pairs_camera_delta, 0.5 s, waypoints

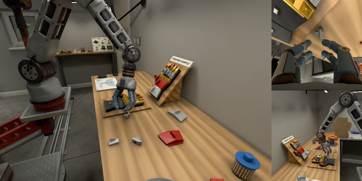R -61 81 631, -16 98 8, 90 18 -40, 28, tips 19 -22 146, 18 22 146, -18 22 147, -18 -22 147. Base. Camera 409, 0 -91 -43

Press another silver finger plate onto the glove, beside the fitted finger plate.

position x=+2 y=+24 z=+11 rotation rx=+0.0 ry=-0.5 rz=-0.2 grip=+1 thumb thumb_x=+0 thumb_y=+0 thumb_z=+0 index index_x=+0 index_y=+1 index_z=+0 middle middle_x=+0 middle_y=-1 middle_z=+0 ring ring_x=+0 ring_y=+0 ring_z=+0 | base forward=+0 left=+0 turn_left=+0.0
